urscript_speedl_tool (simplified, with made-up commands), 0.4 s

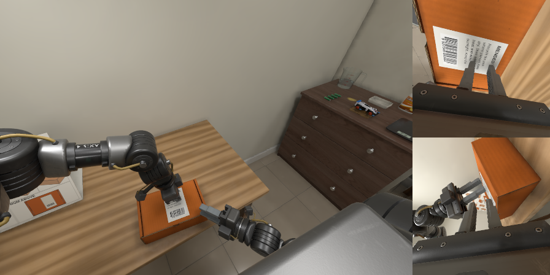R -8 587 250, -86 15 48, 7 98 -17, 20. L -111 601 316, 17 98 13, -36 -6 93, 25. Base. Head -25 44. Camera 692, 0 69 72, 100 0 0

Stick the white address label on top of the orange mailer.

right: speedl(in_tool([0.110, -0.039, -0.046, -0.03, -0.21, -0.03]), a=5)
right: rq_move(178)
left: speedl(in_tool([-0.006, -0.114, -0.029, 0.06, 0.00, -0.01]), a=5)
left: rq_move(198)
set_base([0.000, 0.000, 0.000])
set_head([0.00, 0.00])
